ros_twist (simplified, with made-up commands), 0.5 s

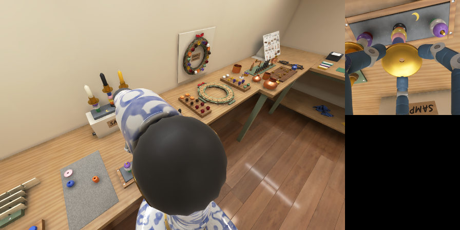R 363 16 177, 1 -1 -100, 66 75 0, 49, tips 0 -32 146, 27 16 146, -29 17 146. Base. Camera 6 102 681, 58 -43 -69, -60 -80 0

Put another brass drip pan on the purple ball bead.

twist: {linear: {x: 0.008, y: 0.147, z: -0.003}, angular: {x: 0.00, y: 0.00, z: 0.36}}
gripper: {position: 0.033}
thumb: {thumb_x: 0.000, thumb_y: 0.000, thumb_z: 0.000}
index: {index_x: 0.000, index_y: 0.000, index_z: 0.000}
middle: {middle_x: 0.000, middle_y: 0.000, middle_z: 0.000}
cmd_vel: {linear: {x: 0.000, y: 0.000}, angular: {z: 0.000}}
